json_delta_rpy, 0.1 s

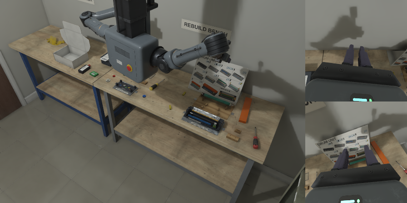R 483 -379 423, 77 0 -64, 1 -100 0, 49. L 485 380 423, 77 0 -64, 0 -100 0, 18. Base. Camera -861 -998 1316, 53 52 -67, 69 -72 -2

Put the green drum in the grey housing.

{"base": {"forward": -2.6, "left": -1.1, "turn_left": -1.4}}
